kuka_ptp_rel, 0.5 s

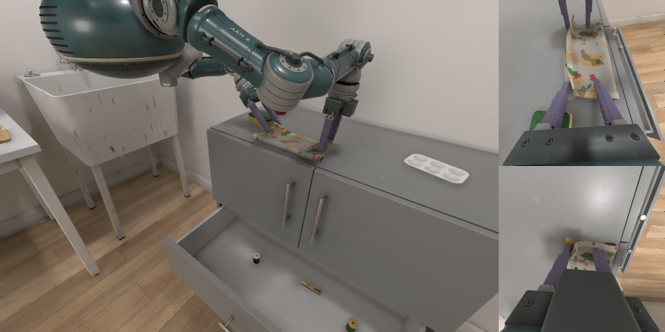R joints 5 61 8 88 65 -100 87, 278 -436 829, 2 8 -100, -100 3 -2, 43. L joints 46 -17 -67 61 59 -55 147, 285 -254 831, -3 -72 -70, -100 4 0, 47. Torso joints 517. Camera -300 -614 1114, 67 51 -54, 62 -79 1

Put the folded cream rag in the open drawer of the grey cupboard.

R: PTP_REL {A1 5.57, A2 2.91, A3 -4.42, A4 -1.42, A5 3.00, A6 -2.15, A7 1.15}
R: GRIP(52.1)
L: PTP_REL {A1 1.76, A2 -0.02, A3 1.18, A4 2.37, A5 -0.69, A6 -2.33, A7 4.55}
L: GRIP(51.7)
